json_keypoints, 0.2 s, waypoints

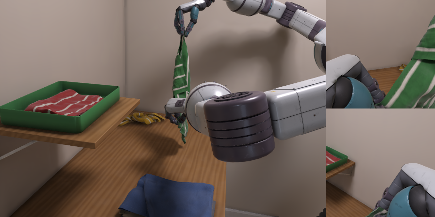R 676 -337 572, 7 30 -95, 97 20 14, 0, tips 21 46 154, 30 61 154, 6 60 154. L 639 -125 234, 4 -62 -78, -99 10 -13, 0, tips 21 -47 154, 31 -63 155, 6 -62 155. Base. Camera 468 974 669, 20 -92 -33, -97 -23 4
{"right": {"points": [666.9, -372.5, 685.8, 666.2, -338.7, 570.2, 685.6, -334.8, 572.9], "thumb": [20.6, 46.3, 153.8], "index": [29.7, 61.3, 154.4], "middle": [6.3, 59.7, 154.0]}, "left": {"points": [634.9, -50.2, 327.2, 629.4, -124.2, 232.3, 649.1, -126.2, 234.8], "thumb": [20.7, -47.3, 154.1], "index": [30.7, -62.8, 155.0], "middle": [5.9, -61.9, 155.2]}, "base": [0.0, 0.0, 0.000]}

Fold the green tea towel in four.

{"right": {"points": [666.9, -372.5, 685.9, 666.1, -338.7, 570.3, 685.5, -334.8, 573.0], "thumb": [23.3, 62.7, 147.8], "index": [29.4, 50.2, 150.4], "middle": [6.5, 55.8, 151.9]}, "left": {"points": [634.8, -50.3, 327.3, 629.0, -124.2, 232.4, 649.2, -126.3, 234.9], "thumb": [22.7, -64.8, 148.3], "index": [29.3, -50.9, 150.3], "middle": [6.5, -56.3, 152.7]}}
